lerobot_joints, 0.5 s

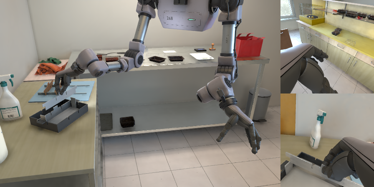R joints 22 0 79 -41 -76 88, 595 -386 139, 34 -7 -94, 15 -98 13, 0, tips 15 41 123, 21 53 125, 5 53 124, -12 42 56, -28 40 52. L joints 2 7 95 -35 -69 118, 513 422 104, 64 3 -77, 12 -99 7, 96, tips 15 12 123, 26 -105 124, 5 -106 125, -16 -106 122, -40 -102 103. Torso joints 665. Base. Camera 1241 494 595, -76 -49 -42, -54 84 0
{"right_j1.pos": 21.9, "right_j2.pos": 0.4, "right_j3.pos": 78.7, "right_j4.pos": -41.4, "right_j5.pos": -76.2, "right_j6.pos": 87.7, "right_grip.pos": 0, "right_thumb_x.pos": 15.0, "right_thumb_y.pos": 40.9, "right_thumb_z.pos": 123.4, "right_index_x.pos": 21.0, "right_index_y.pos": 53.5, "right_index_z.pos": 125.0, "right_middle_x.pos": 5.0, "right_middle_y.pos": 53.1, "right_middle_z.pos": 124.3, "right_ring_x.pos": -11.7, "right_ring_y.pos": 42.0, "right_ring_z.pos": 55.7, "right_little_x.pos": -27.6, "right_little_y.pos": 39.6, "right_little_z.pos": 51.6, "left_j1.pos": 2.3, "left_j2.pos": 6.8, "left_j3.pos": 94.7, "left_j4.pos": -34.7, "left_j5.pos": -69.4, "left_j6.pos": 117.9, "left_grip.pos": 100, "left_thumb_x.pos": 15.0, "left_thumb_y.pos": 12.0, "left_thumb_z.pos": 123.1, "left_index_x.pos": 25.9, "left_index_y.pos": -105.4, "left_index_z.pos": 124.4, "left_middle_x.pos": 5.0, "left_middle_y.pos": -106.2, "left_middle_z.pos": 125.3, "left_ring_x.pos": -16.1, "left_ring_y.pos": -106.4, "left_ring_z.pos": 121.7, "left_little_x.pos": -39.7, "left_little_y.pos": -102.0, "left_little_z.pos": 103.2, "t1.pos": 665.1, "forward.pos": 0.0, "left.pos": 0.0, "turn_left.pos": 0.0}

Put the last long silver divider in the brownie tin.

{"right_j1.pos": 23.1, "right_j2.pos": -2.7, "right_j3.pos": 69.8, "right_j4.pos": -46.2, "right_j5.pos": -72.1, "right_j6.pos": 95.3, "right_grip.pos": 0, "right_thumb_x.pos": 18.0, "right_thumb_y.pos": 59.2, "right_thumb_z.pos": 115.1, "right_index_x.pos": 20.0, "right_index_y.pos": 43.3, "right_index_z.pos": 120.8, "right_middle_x.pos": 5.0, "right_middle_y.pos": 44.7, "right_middle_z.pos": 119.9, "right_ring_x.pos": -11.6, "right_ring_y.pos": 42.0, "right_ring_z.pos": 55.6, "right_little_x.pos": -27.2, "right_little_y.pos": 38.9, "right_little_z.pos": 52.2, "left_j1.pos": 2.3, "left_j2.pos": 6.9, "left_j3.pos": 94.8, "left_j4.pos": -34.6, "left_j5.pos": -69.4, "left_j6.pos": 117.8, "left_grip.pos": 100, "left_thumb_x.pos": 15.0, "left_thumb_y.pos": 11.9, "left_thumb_z.pos": 123.1, "left_index_x.pos": 25.9, "left_index_y.pos": -105.4, "left_index_z.pos": 124.4, "left_middle_x.pos": 5.0, "left_middle_y.pos": -106.2, "left_middle_z.pos": 125.3, "left_ring_x.pos": -16.1, "left_ring_y.pos": -106.4, "left_ring_z.pos": 121.7, "left_little_x.pos": -39.7, "left_little_y.pos": -102.0, "left_little_z.pos": 103.2, "t1.pos": 665.2, "forward.pos": -0.1, "left.pos": -0.1, "turn_left.pos": 0.0}
